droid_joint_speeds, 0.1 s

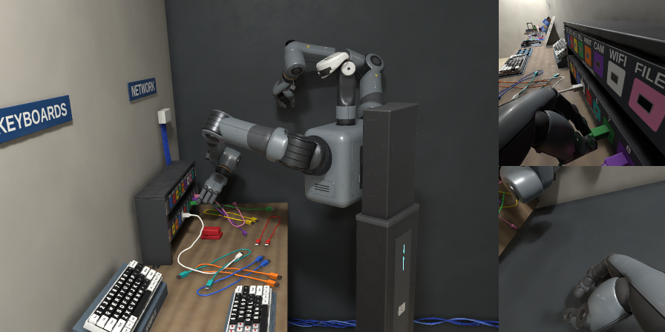R joints 145 75 -96 111 -88 100 -155, 428 -167 461, 9 -66 -75, 97 24 -9, 9, tips 25 28 124, 25 64 124, 6 44 75, -13 40 67. L joints 101 40 -114 76 -92 99 10, 575 217 105, 42 34 -84, 64 -77 0, 0, tips 24 -36 124, 24 -55 123, 6 -43 75, -13 -40 67. Torso joints 605. Base. Camera -760 1255 674, 69 -68 -25, -71 -70 -5

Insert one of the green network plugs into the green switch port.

[0.02, 0.04, 0.01, 0.04, 0.01, 0.01, 0.00, 0.90, 0.000, 0.000, 0.000, 0.000, 0.000, 0.000, 0.000, 0.000, 0.000, 0.000, 0.000, 0.000, 0.03, 0.00, 0.02, 0.09, 0.02, 0.03, 0.08, 1.00, 0.000, 0.000, 0.000, 0.000, 0.000, 0.000, 0.000, 0.000, 0.000, 0.000, 0.000, 0.000, 0.000, 0.006, 0.000, 0.01]
